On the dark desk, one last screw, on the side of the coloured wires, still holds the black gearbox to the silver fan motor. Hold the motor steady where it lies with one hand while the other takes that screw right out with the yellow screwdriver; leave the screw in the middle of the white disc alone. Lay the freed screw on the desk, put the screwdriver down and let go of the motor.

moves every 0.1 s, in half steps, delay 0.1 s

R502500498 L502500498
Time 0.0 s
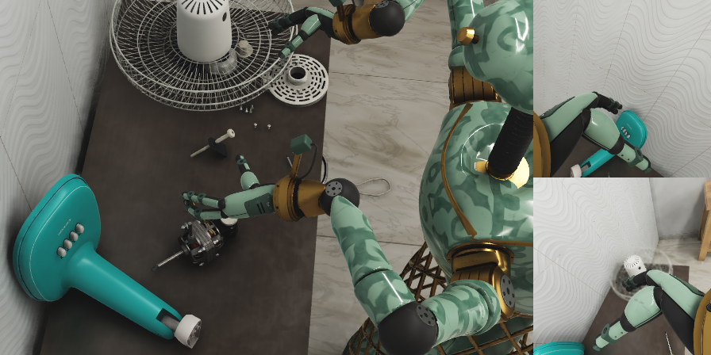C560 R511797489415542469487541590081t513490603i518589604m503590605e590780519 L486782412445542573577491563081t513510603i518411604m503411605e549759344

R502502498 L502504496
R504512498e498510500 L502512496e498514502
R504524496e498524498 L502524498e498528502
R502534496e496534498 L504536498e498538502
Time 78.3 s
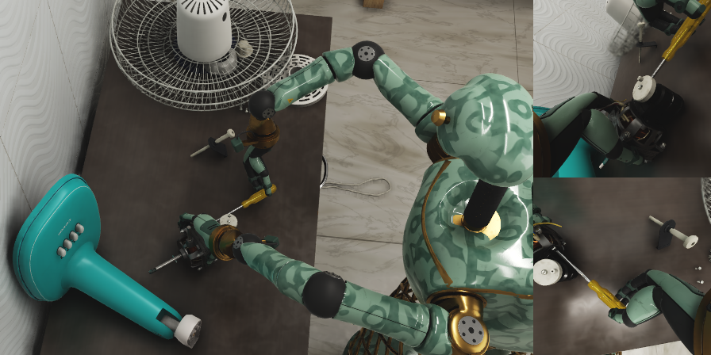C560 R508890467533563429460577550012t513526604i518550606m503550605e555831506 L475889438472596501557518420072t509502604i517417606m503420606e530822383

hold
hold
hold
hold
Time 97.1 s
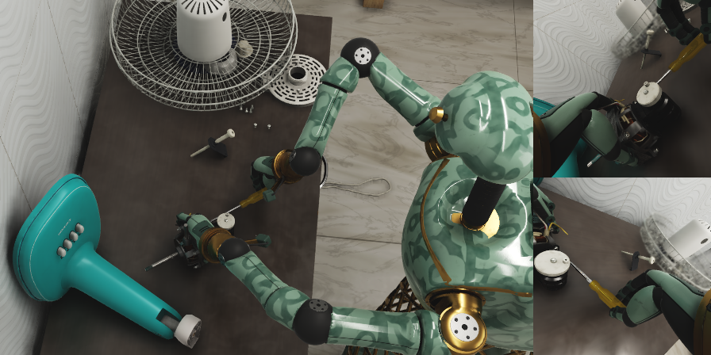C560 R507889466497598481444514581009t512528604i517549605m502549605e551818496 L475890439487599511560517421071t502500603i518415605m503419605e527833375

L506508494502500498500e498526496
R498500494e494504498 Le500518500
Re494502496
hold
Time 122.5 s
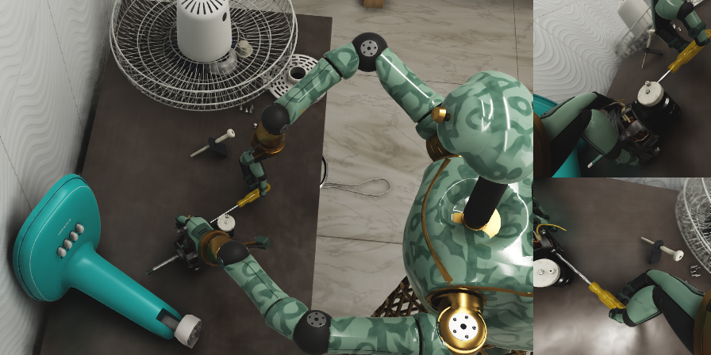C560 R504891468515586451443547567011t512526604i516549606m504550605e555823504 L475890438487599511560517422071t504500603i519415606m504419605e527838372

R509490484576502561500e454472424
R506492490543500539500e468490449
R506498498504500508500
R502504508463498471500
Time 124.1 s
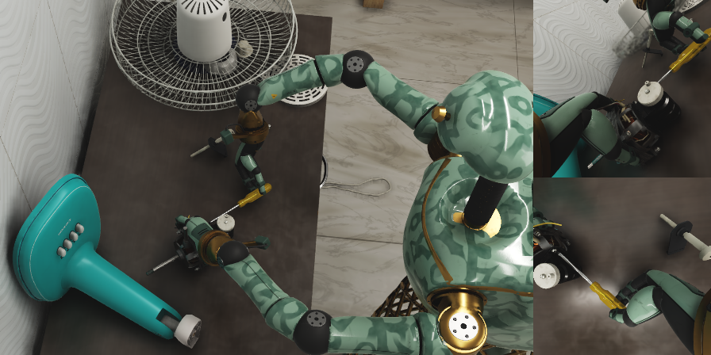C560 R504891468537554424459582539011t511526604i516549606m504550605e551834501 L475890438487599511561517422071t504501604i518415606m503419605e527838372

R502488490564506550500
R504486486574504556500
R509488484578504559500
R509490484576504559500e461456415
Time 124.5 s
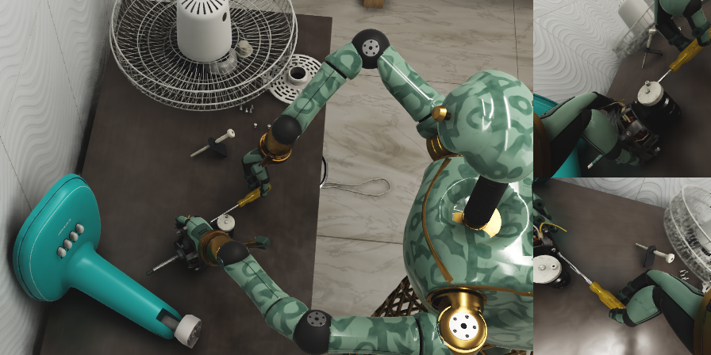C560 R505891468512589456441542569011t511526604i516549606m504550605e555817500 L475890438487599511561517422071t504501604i518415606m503419605e527838372

R506492486553502546500
R504494494 L506508500502502500500
R502498504480498487500
R498504510445496458500
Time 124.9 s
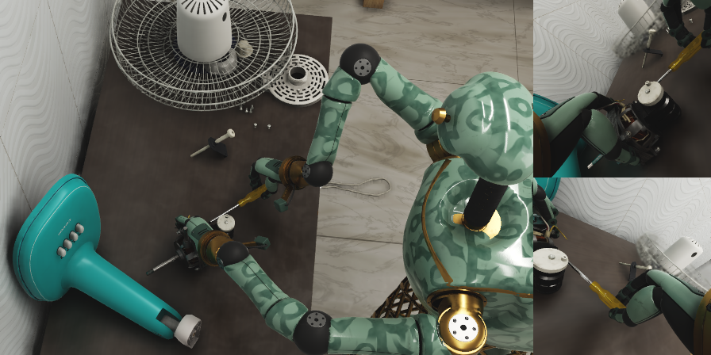C560 R505890468484598490436497577011t512526604i516549606m504550605e549811488 L475890438488599512560517422071t504501604i519415606m503419605e527838372

R494504510428494448500e537538577
R492504508422494445500 L506508498
R494506506426494448500
R496506502435494456500
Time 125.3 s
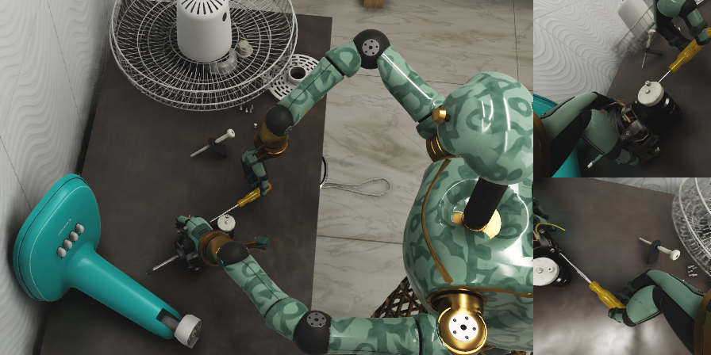C560 R505891469522578441447560560010t513526604i516549606m504550605e555819502 L475890438488599512560517422071t504501603i519415606m504419605e527838372

R498508500445494462500
R498508498451496466500
R498502494467498479500
R496498492
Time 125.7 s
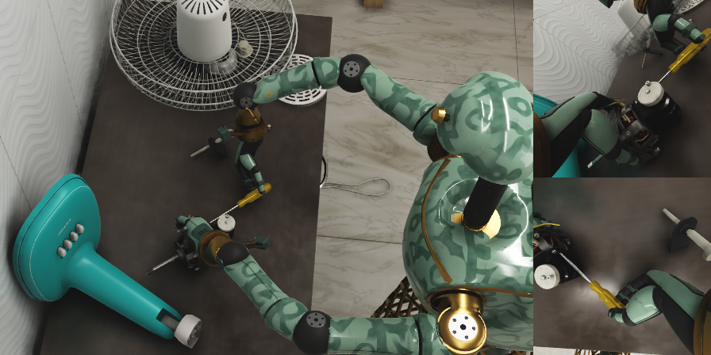C560 R505891468540543419465589530010t513526604i516549606m504550605e550835500 L475890438488599512560517422071t504501603i519415606m504419605e527838372

hold
hold
hold
R502500498 L506508500
R506500500
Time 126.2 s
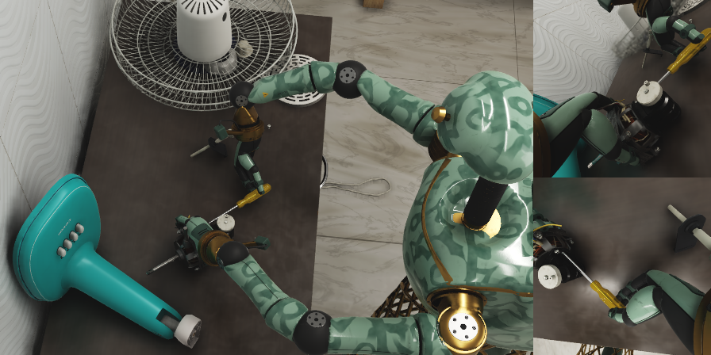C560 R504891468542537417468592524010t513526604i516549606m504549605e548837498 L475890438488599512560517422071t504501603i518415606m504419605e527838372

R510498502
R510496502
R508494502 L506508498
R504494500
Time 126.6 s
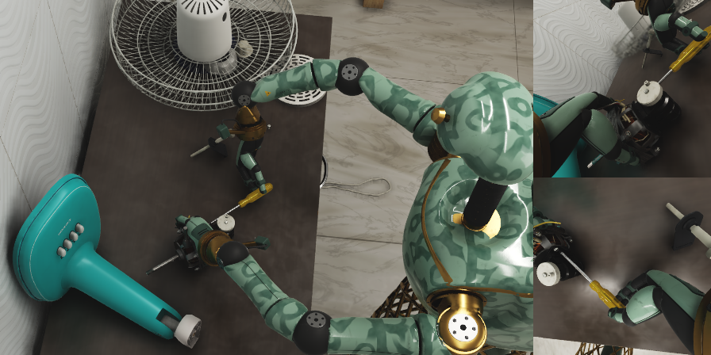C560 R505891468542537417468591525010t513526604i516549606m504549605e549837500 L475890438488599512560517422071t504501603i519415606m504419605e527838372

hold
Rt502517494m500497499
R504500496500500498500
hold
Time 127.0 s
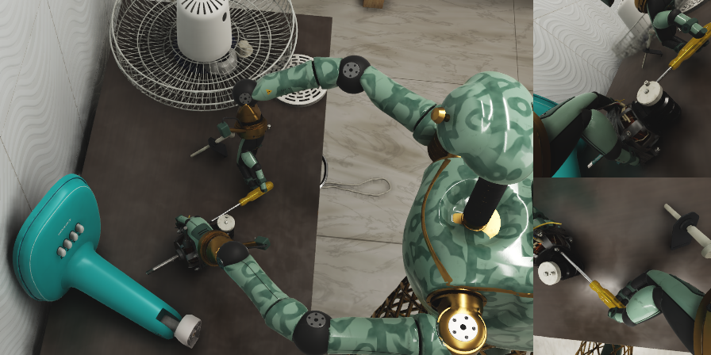C560 R506890469542537417468591525010t513526604i516549606m504549605e550836500 L475890438488599512560517422071t504501603i519415606m504419605e527838372

hold
R502500498
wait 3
R502500496
R500500494
R500500494t501517495
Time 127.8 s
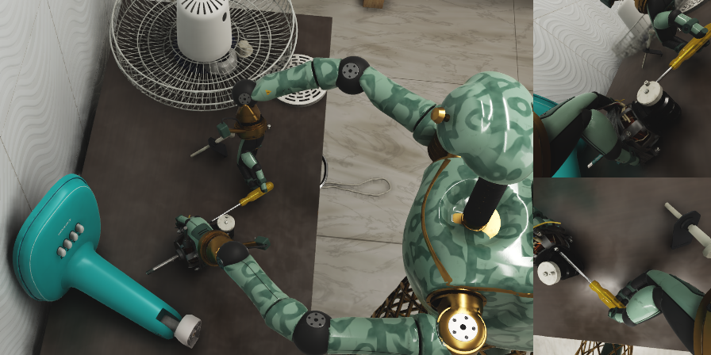C560 R506890469542537417468592525010t513526604i516549606m503550605e549836500 L475890438488599512560517422071t504501603i519415606m504419605e527838372

R498500496
R498500496
hold
hold
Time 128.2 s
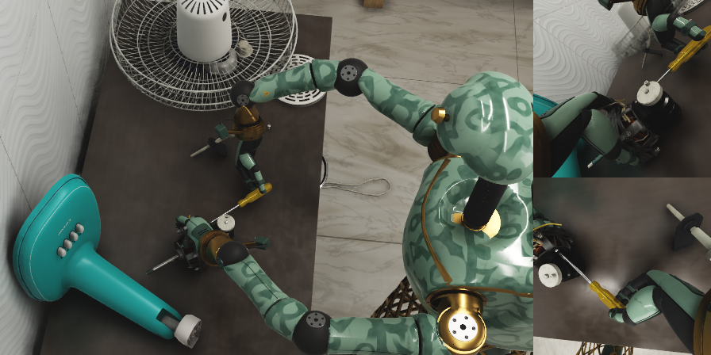C560 R505890468542537417468592525011t512526605i516549606m503550605e548837499 L475890438488599512560517422071t504501603i519415606m504419605e527838372

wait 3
R500500494
R498498494504500504500
R498494494523500517500
R502492492543502531500
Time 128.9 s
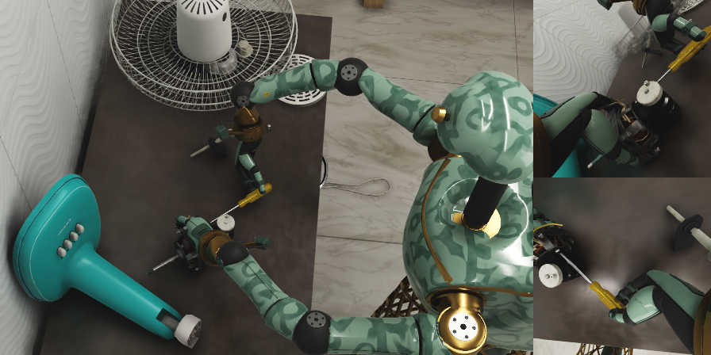C560 R505890468541541419466590528011t511526605i516549606m503550605e548836499 L475890438488599512560517422071t504501603i518415606m504419605e527838372

R504490490551502540500
R504488490561504544500
R504488488570504552500 L506508500
R506490486574502556500
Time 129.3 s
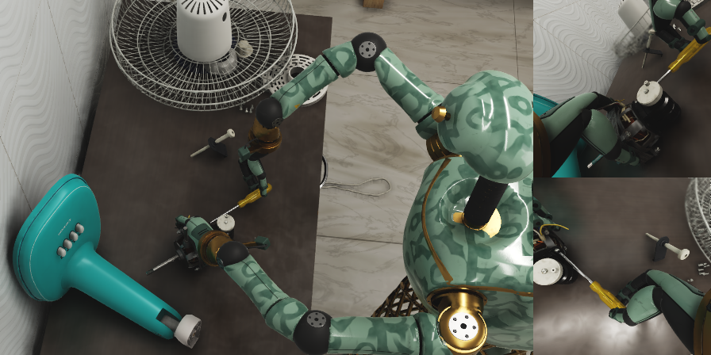C560 R505890468521580445445557561011t511527605i516550606m503550606e554822502 L475890438488599512560517422071t504501603i518415606m504419605e527838372

R510492486574502556500
R508492486566502552500
R502494488539500533500
hold
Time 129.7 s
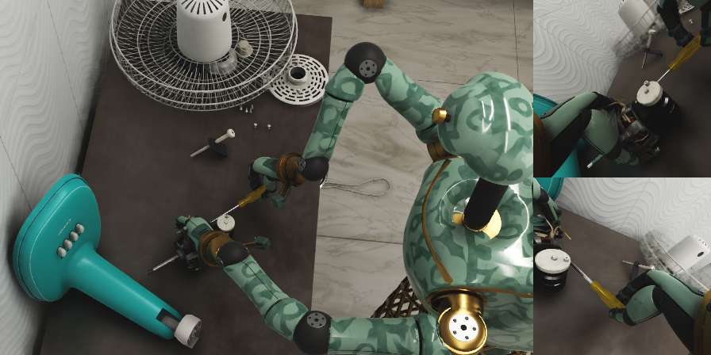C560 R505889467485599491435497576011t512527605i516550606m503550606e550807485 L475890438488599512560517422071t504500603i518415606m503419605e527838372

L506508500
hold
hold
R502498498
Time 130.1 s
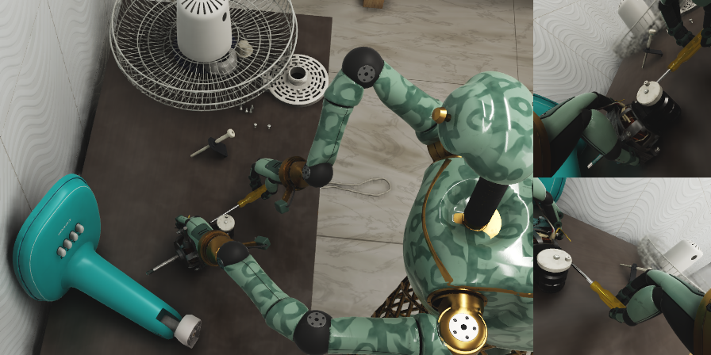C560 R505889467483598493435494576011t511527605i516550606m503550606e549807482 L475890438488599512560517422071t503501603i518415606m503419605e527838372

R504500502496500498500t504516495i501485494m500495498
R502504508471498477500
R498506510443498456500e535520583
R494504510430498450500t501517494i499487495m500497498e529550589
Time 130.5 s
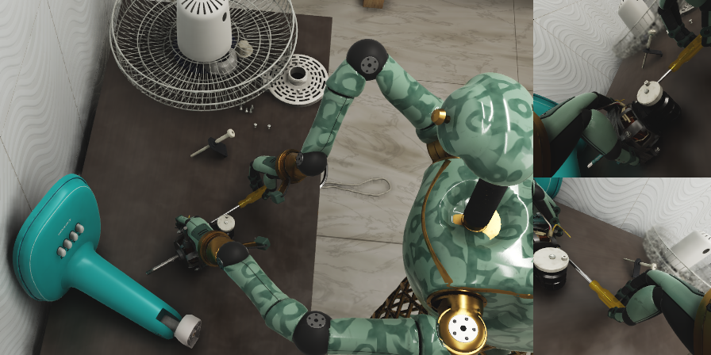C560 R506890468496598478436514575010t514526605i518549606m503549605e551806487 L475890438488599512560517422071t504500603i519415606m504419605e527838372

R492504508428496450500e512582574
R494508504430494452500e492598548 L506508498
R498508502435494456500e479592517
R498508502443496460500
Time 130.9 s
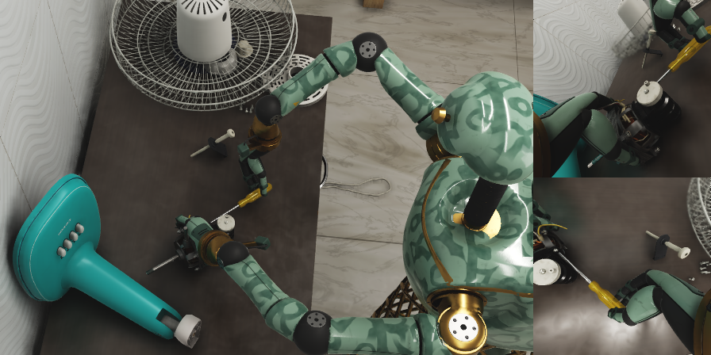C560 R505890468529568433451571550011t513526605i518549606m503549605e555822503 L475890438488599512560517422071t503501603i519415606m504419605e527838372

R500508500449496464500
R500504496469498479500
hold
hold
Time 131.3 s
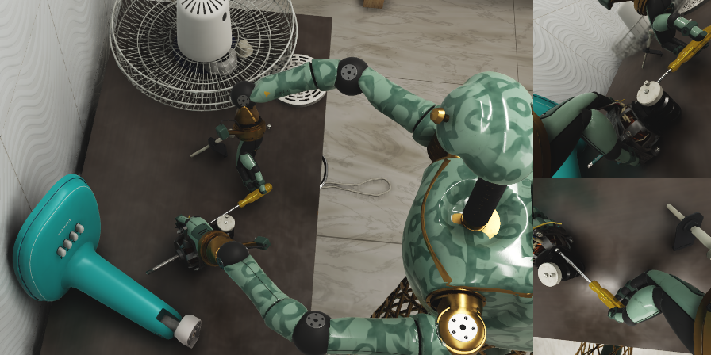C560 R505890468542537417468592525011t513526605i518549606m503549605e549836499 L475890438488599512560517422071t503501603i519415606m504419605e527838372

R502498498500500502500
hold
hold
R498500494
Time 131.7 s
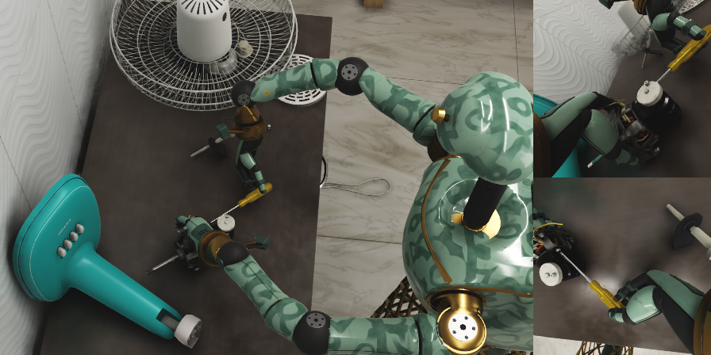C560 R505890468542537417468591524011t513526605i518549606m503549605e549836499 L475890438488599512560517422071t503500603i519415606m504419605e527838372

R496500492504500502500
R498496492523502517500
R500490492543502531500
R502488490551502538500
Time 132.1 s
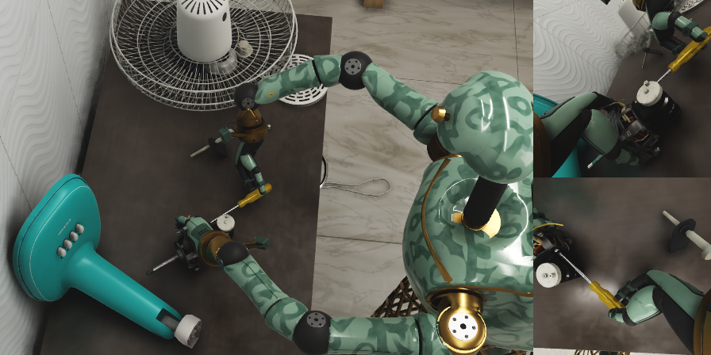C560 R505891468538550422461585535011t512526605i518549606m503549605e550833500 L475890438488599512560517422071t504501603i518415606m503419605e527838372

R502488488561504546500 L506508500
R504488488570504552500
R506488486574502556500
R509490484572502554500
